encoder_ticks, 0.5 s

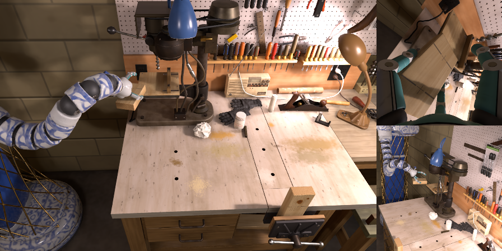R joints 0 14 7 25 66 -37 24, 798 25 300, 23 73 -64, 93 4 38, 108, tips 0 -57 148, 66 38 147, -43 32 150. Torso joints 722. Camera 997 -1013 1027, 5 73 -68, 100 -5 2
2051,2204,2128,2338,2803,1632,2318,108,0,-57,148,66,38,147,-43,32,150,722

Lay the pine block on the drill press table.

1947,2249,2110,2270,2736,1639,2158,93,0,-39,147,65,38,147,-29,14,149,721
